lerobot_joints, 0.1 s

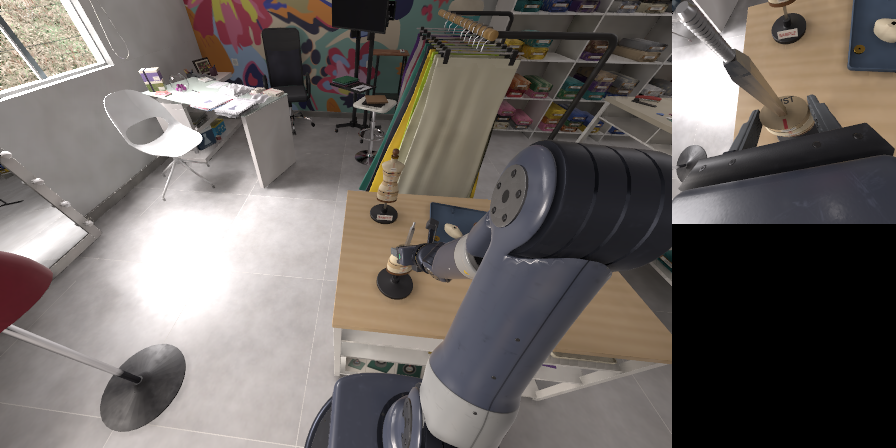R joints 9 26 121 124 18 40, 503 -10 947, 69 15 -70, 21 -98 0, 66. Torso joints 507. Base. Head 6 45. Camera 21 162 1535, 70 7 -71, 10 -100 0
{"j1.pos": 8.7, "j2.pos": 26.1, "j3.pos": 120.7, "j4.pos": 123.6, "j5.pos": 17.9, "j6.pos": 40.2, "grip.pos": 60, "t1.pos": 507.1, "forward.pos": 0.0, "left.pos": 0.0, "turn_left.pos": 0.0, "pan.pos": 5.6, "tilt.pos": 45.5}

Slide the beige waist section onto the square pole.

{"j1.pos": 8.4, "j2.pos": 26.3, "j3.pos": 120.6, "j4.pos": 123.8, "j5.pos": 17.2, "j6.pos": 40.6, "grip.pos": 76, "t1.pos": 506.7, "forward.pos": 0.0, "left.pos": 0.1, "turn_left.pos": 0.0, "pan.pos": 5.6, "tilt.pos": 45.5}
